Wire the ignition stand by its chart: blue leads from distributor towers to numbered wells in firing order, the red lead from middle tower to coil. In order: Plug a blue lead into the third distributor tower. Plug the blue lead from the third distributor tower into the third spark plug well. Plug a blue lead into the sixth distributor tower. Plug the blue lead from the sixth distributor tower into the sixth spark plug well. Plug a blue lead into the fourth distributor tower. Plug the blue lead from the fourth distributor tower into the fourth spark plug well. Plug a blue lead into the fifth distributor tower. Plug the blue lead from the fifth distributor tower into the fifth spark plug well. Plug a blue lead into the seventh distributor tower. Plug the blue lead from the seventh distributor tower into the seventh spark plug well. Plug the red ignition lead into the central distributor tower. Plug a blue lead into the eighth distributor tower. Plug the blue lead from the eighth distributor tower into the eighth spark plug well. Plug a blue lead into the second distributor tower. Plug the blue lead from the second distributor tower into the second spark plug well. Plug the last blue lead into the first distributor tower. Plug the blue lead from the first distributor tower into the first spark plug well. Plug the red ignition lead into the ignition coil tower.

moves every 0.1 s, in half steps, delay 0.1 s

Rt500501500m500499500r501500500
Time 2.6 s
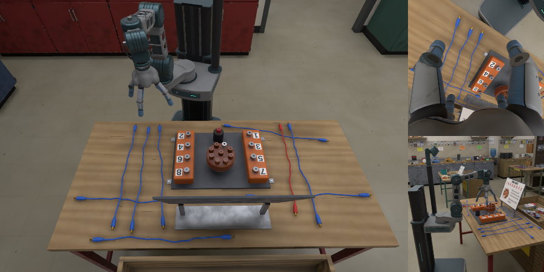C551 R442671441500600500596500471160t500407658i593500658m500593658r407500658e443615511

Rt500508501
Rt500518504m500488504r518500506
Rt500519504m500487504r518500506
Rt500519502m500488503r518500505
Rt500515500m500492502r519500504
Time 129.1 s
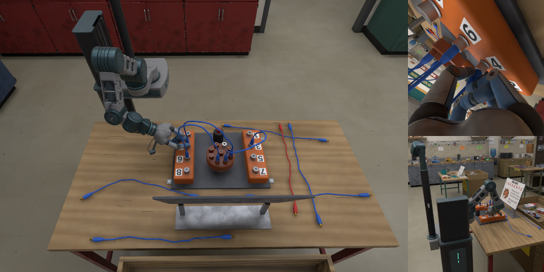C551 R478721420584555501496504600010t500483660i485500630m500512656r523500597e409628446

hold
Rt500490498m500507500
hold
Rt500490497
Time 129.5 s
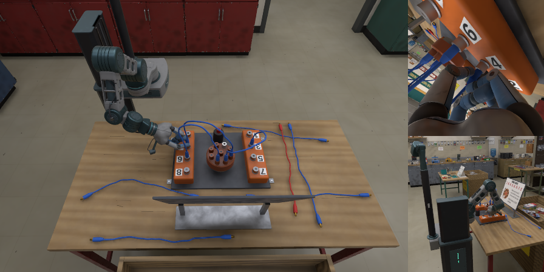C551 R478721420583555501496504600011t500482659i485500630m500513656r523500597e410627446

Rt500488499m500505500
Rt500496500m500500501
Rt500500501m500498501
Rt500504501m500496501
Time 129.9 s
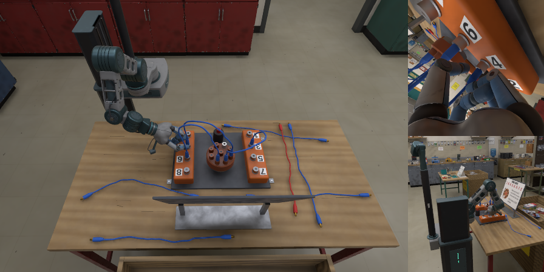C551 R478721420584555501496504600031t500469657i485500630m500519655r523500597e410627446

Rm500497501
Rt500502500
hold
hold
R493498499
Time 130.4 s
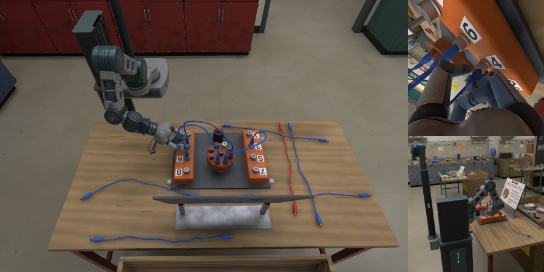C551 R478721420584555501496504600024t500473658i485500630m500516657r523500597e410627446

R484496499
R470492499
R465484499501500501500e466492512
R479458499510504507500e485470533
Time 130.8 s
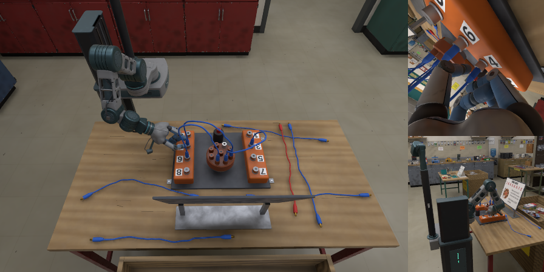C551 R474720420583555501496504600023t500473658i485500630m500516657r523500597e407627447

R497434500520510514500e515450556
R507438510533516527500
R503454517541522538500
R496468521544530543500
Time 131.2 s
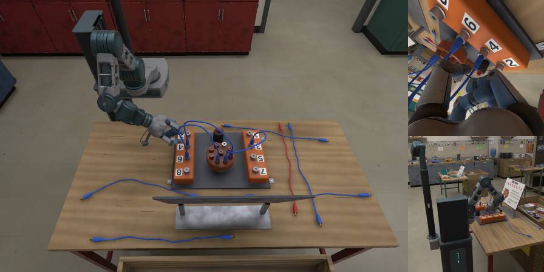C551 R472708421576565505505487599023t500473658i485500630m500516657r523500597e408618457

R495478526541532546500
R493486530537534548500
R490490533533538549500
R489492537530540549500
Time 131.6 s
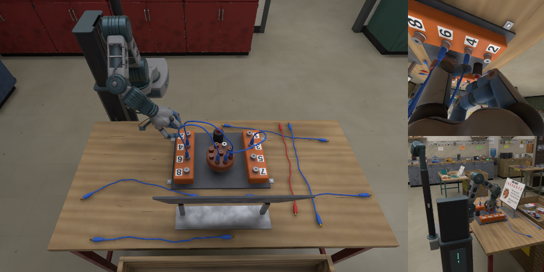C551 R470705426553584511536466587023t500473658i485500630m500516657r523500597e417611470

R488492538530542549500
R488492538532544545500
R488492538534544542500
R486492537537542542500
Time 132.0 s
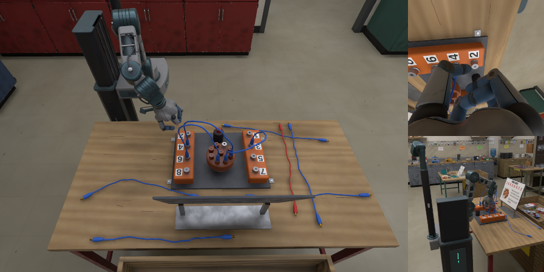C551 R467703435529594519571466561023t500473658i485500630m500516657r523500597e425608479

R486494534541540541500
R486496534543538542500
R485496536544536543500
R486496540541534546500
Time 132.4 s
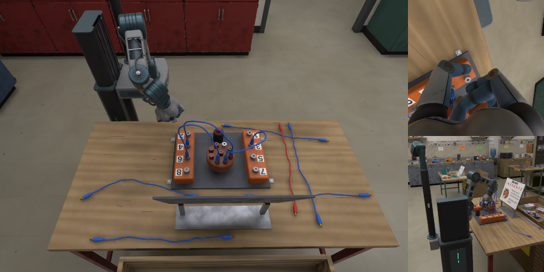C551 R463701442510591540593477528023t500473658i485500630m500516657r523500597e432610474

R485496544537532548500
R479490553530528544500
R475486557522520535500
R481490540513512521500
